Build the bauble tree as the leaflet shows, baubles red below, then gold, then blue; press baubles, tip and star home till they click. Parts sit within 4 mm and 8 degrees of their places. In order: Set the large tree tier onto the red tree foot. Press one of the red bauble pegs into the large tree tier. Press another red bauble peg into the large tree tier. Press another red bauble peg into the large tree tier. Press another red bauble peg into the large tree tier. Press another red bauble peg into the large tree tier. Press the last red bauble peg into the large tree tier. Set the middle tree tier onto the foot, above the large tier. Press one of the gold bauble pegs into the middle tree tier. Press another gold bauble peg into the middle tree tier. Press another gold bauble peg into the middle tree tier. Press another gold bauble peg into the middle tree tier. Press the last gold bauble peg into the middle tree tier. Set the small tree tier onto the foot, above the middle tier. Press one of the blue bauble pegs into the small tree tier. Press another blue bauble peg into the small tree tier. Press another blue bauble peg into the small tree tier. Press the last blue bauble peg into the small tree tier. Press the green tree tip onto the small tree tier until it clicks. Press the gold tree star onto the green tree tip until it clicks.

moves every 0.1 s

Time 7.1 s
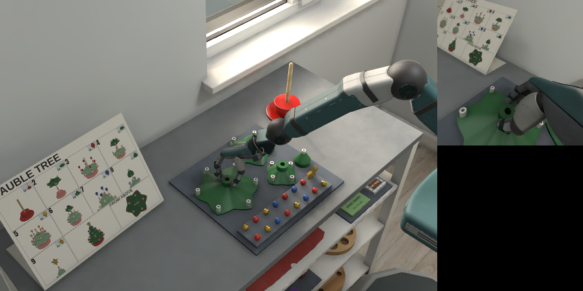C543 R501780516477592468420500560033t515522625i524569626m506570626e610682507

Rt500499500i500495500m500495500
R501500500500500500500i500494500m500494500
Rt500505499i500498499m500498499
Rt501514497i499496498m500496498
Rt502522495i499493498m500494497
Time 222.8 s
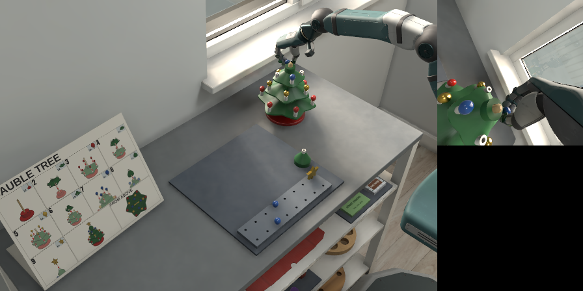C543 R555745620512597521413500549012t514533625i524560625m506560626e634675535

hold
Rt501502500i499499500m500499500
Rt500499500i500499500m500499500
Rt500498500i500502500m500502500
Rt500496500i500504500m500504500
Rt500496500i500505500m500505500
Rt500496500m500504500
Rt501498500
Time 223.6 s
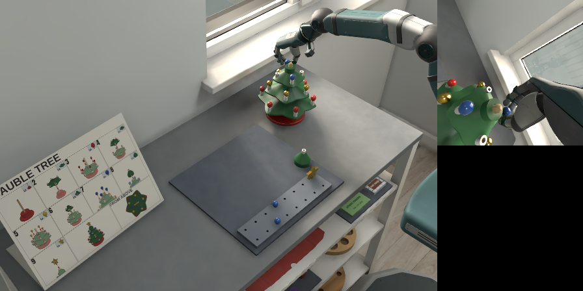C543 R555745620512597521413500549022t514528625i524565625m506565626e634675535

hold
Rt501501500
hold
R499496499m500499500
R499488498
R498477495
R498466491500499500500
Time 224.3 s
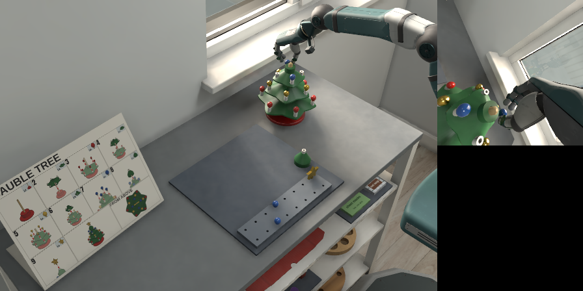C543 R554742620512597521413500549022t515528625i524565625m506565626e635674534

R497472479500498500500
R495491463499496501500
R494508451499495501500
R493516448498494500500
R493518448498494500500
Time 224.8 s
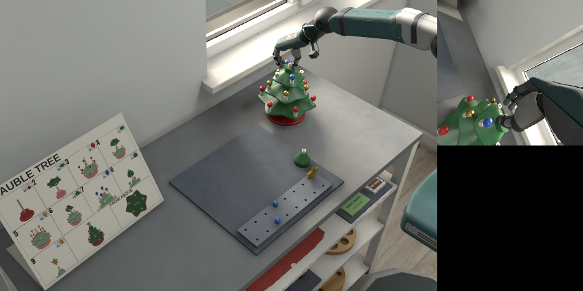C543 R552737601509597521409500542022t515528625i524565625m506565626e639667524

R493519447498494501500
R493519446498493501500
R493518446498493500500
R492518447498492500500
R492518447498492500500
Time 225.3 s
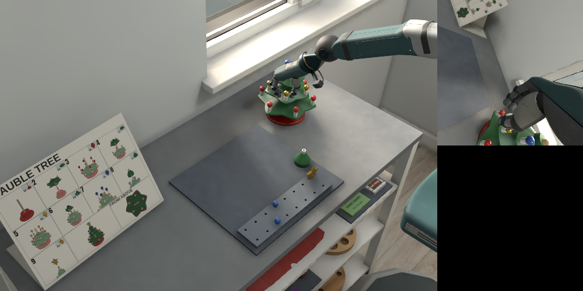C543 R548746577506598519405500532022t515528625i524565625m506565626e643663514

R492519446498492500500
R492519446498492501500
R492519445498492501500
R493518445498491500500
R493518446498491500500
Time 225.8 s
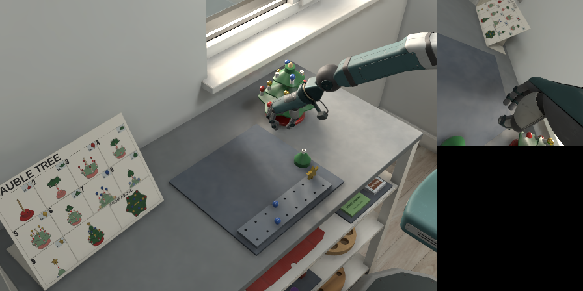C543 R544756547502598517401500516022t515528625i524565625m506565626e644662508

R492518446498491500500
R492519445498491500500
R492518445498491500500
R493518445498491500500
R493519445498490500500
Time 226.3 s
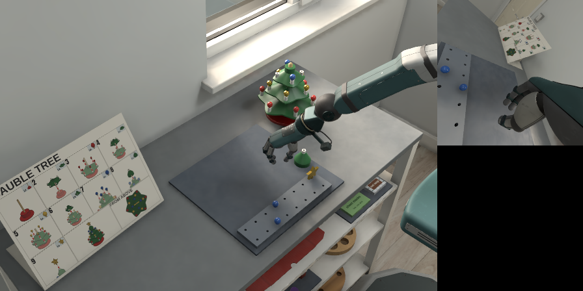C543 R540766520500599515400500499022t515528625i524565625m506565626e640663503

R493521446498490500500
R493522447498491500500
R495526458498493500500
R497532474499496500500
R499531488
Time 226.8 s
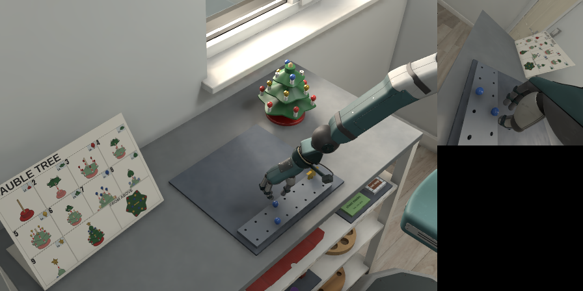C543 R538777499498599513401500486022t515528625i524565625m506565626e631666498

R500523496
R500513498
hold
hold
hold
hold
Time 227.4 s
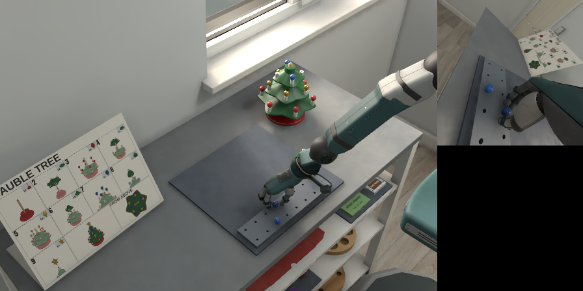C543 R537786497498599512401500485022t515528625i524565625m506565626e627669498

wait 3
Rt500507500i499495500m500494500
hold
Ri500494500m500494500
Rt500501499i500494500m500499499
Rt501510497i500497499m500495498
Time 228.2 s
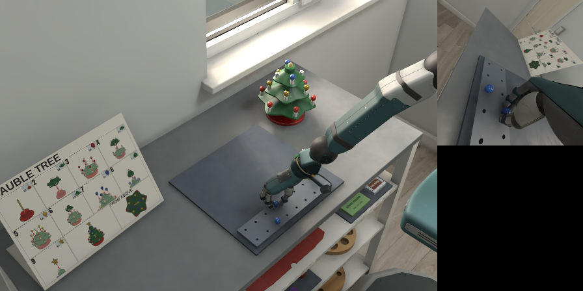C543 R537785497498599512401500485013t515532625i524560626m507561626e627669498

Rt502518494i499494497m499492496
hold
Rt501516495
R500496500i498493498m500492497
R500489500
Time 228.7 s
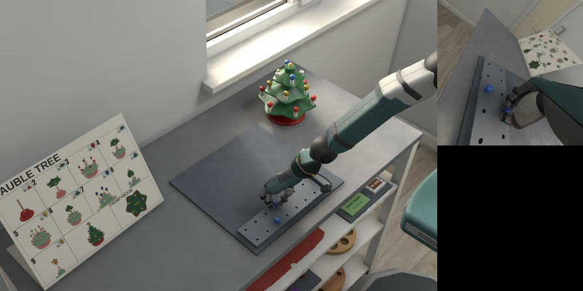C543 R537785497498599512401500485011t516534625i524560625m506560626e627669498

R500477504500501500500
R501466511500502500500
R501464524500505500500
R502469538500508500500
R502476548500510500500
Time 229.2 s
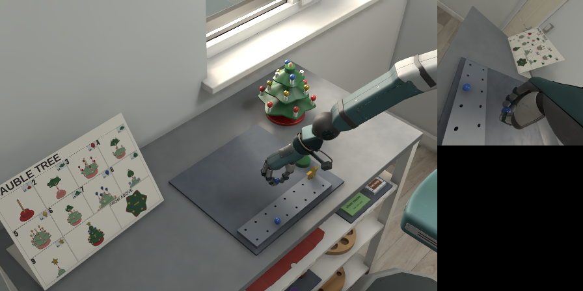C543 R538769509499599512400500494011t516534625i524560625m506560626e637664500

R503481553500511500500t501517494
R504482554500512500500t501519493i499492497m499491496
R504483555500511500500t501521492i498490496m499490495
R504483556501511500500m500489495
R503483556501511500500m500489495
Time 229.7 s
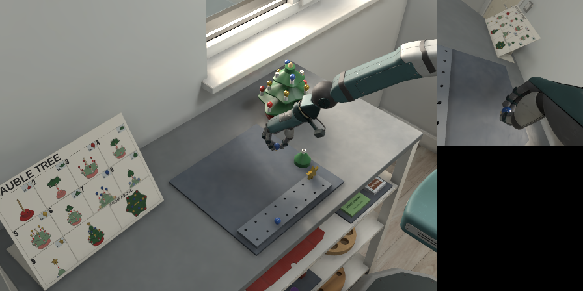C543 R540761533501599512401500512010t515535624i524560625m506560625e641663506

R504483556500511500500
R504483556500511500500
R504483556501510500500
R504483555501509500500
R505483555500510500500
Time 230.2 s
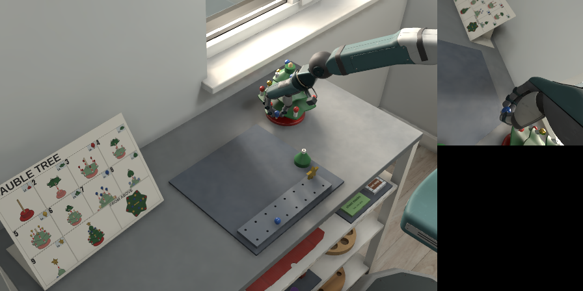C543 R542751563504599511405500532010t515535624i524560625m506560625e640664512

R505483556500510500500
R505483556501509500500
R504483555501508500500
R504483554500508500500
R505483555500508500500
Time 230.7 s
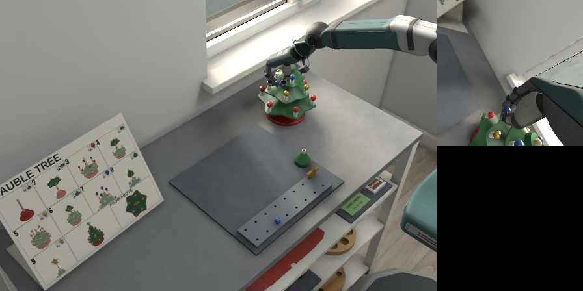C543 R543742590506599510412501547010t515535624i524560625m506560625e636668522

R505484553501508500500
R504487549501507501500
R503494537501505500500
R503505522
R502509509501501500500
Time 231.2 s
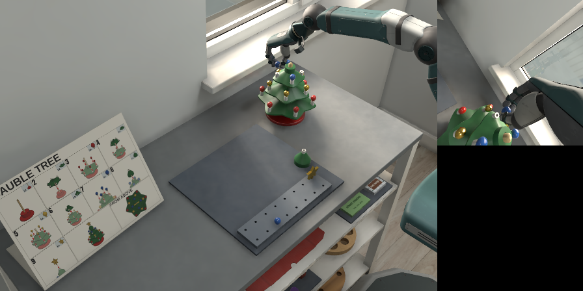C543 R545739609507599510416500555010t515535624i524560625m506560625e632674531

hold
R501501501
hold
hold
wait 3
R500505499
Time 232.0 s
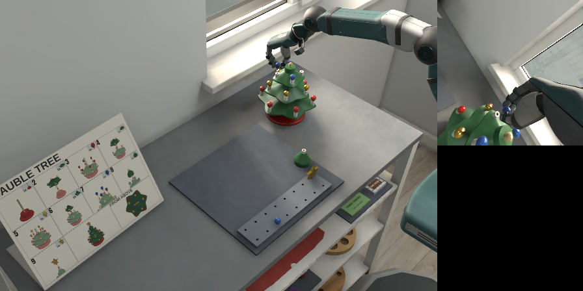C543 R545740609507599510416500555010t515535624i524560625m506560625e632674532

R501509499
R501511499
R501509500
R500505500
hold
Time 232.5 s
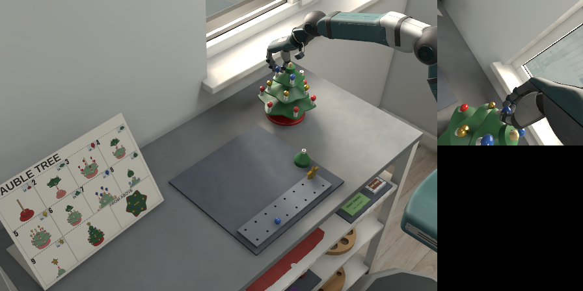C543 R546744609507599511417500555010t515535624i524560625m506560625e632674532

hold
R499504500t501526489i498488495m499487494
R499506499t502528488i498487495
R499507499
R499509500m500486494
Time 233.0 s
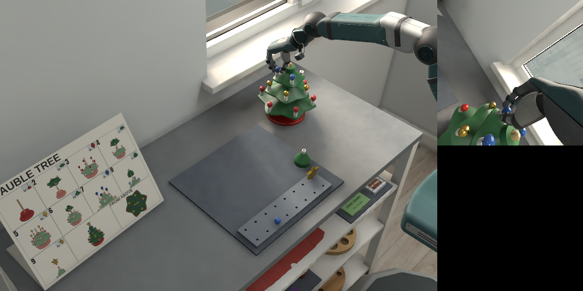C543 R546744609506599511416499555009t515535624i524559625m505559625e632674532

R499510500
R499510500
R499509500
hold
hold
R499504500t502525490i498489496m500488495
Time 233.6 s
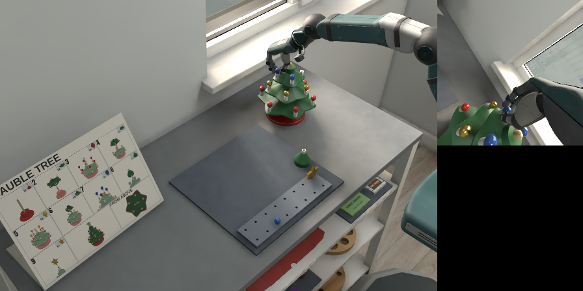C543 R546746609506599511416499555009t515535624i524559625m505560625e632675532

R499501500t501519493i498491497m500491496
R499499500t501515495i498493498m501492497
R499498498t500513496i498494498m501494497
R501498493500499500500t500511497i499495499m500495498
R504499487t500510497m500495498
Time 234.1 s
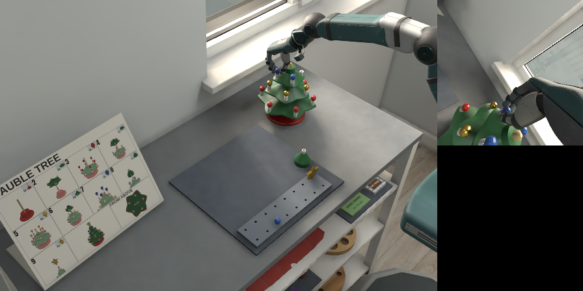C543 R546745608507599510416500555011t514534625i524560625m507561626e632674531

R506499485t501509498i499496499
R507500486t501508498i499497499m500495499
R505500492t501508498m500496499
Rt502507498
Rt502505498i499499499
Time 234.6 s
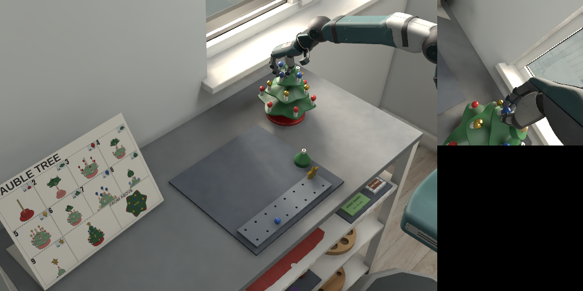C543 R548745603506599510416500554012t514534625i524560625m507561626e635671528

Rm500496498
R500500499500500500500
hold
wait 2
Rt500503500i500499500m500498500
Rt500501500i501500500m500500501
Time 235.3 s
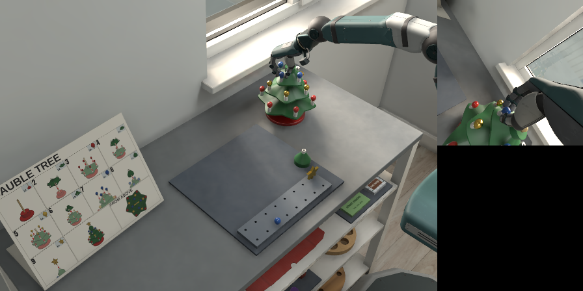C543 R548745603506599510416500554013t514533625i523560625m507561626e635671528

Rt500498500i500502500m500502500
Rt500496500i500504500m500504500
Ri499504500m500504499
Rt500497500i500502500m500504500
Rm500502499
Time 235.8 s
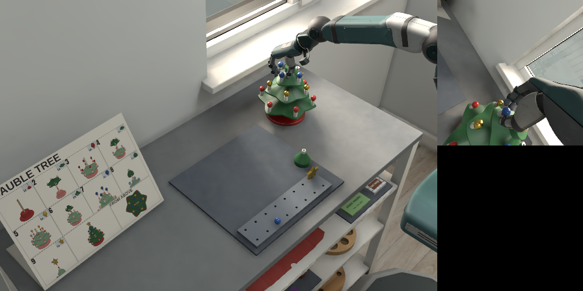C543 R548745603506599510416500554022t514528625i524564625m507566626e635671528

hold
Rt501500499i500501500
Rt501500500
R498496499m500499500
R496489497500499500500
R495486488500497500500
R496487476500496500500
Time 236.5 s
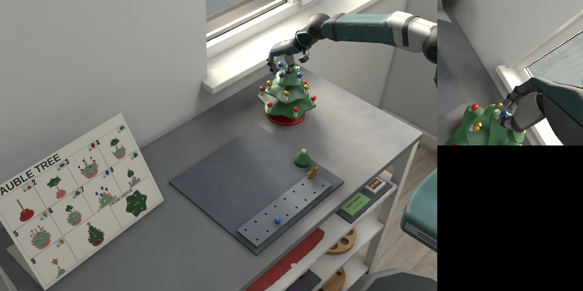C543 R547742602506599510415500553022t515528625i524565625m507565625e636670526

R497494464500494500500
R497505454500493500500
R496514448500492500500
R496516445499491500500
R496516444499491499500
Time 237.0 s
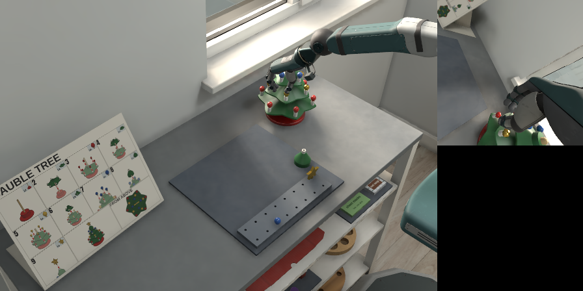C543 R545744580505599512409499543022t515528625i524565625m507565625e641665516

R496516444499490500500
R495517445500490500500
R495517445500490500500
R495516444499490500500
R496516443499489500500
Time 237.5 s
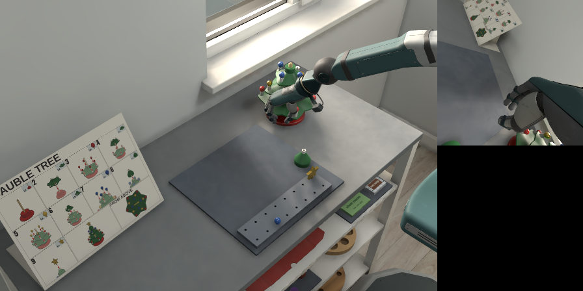C543 R543752553503599512403499526022t515528625i524565625m507565625e644662508

R496516444499489500500
R496516444499489500500
R495517444499489500500
R495517443500488500500
R496517443500488500500
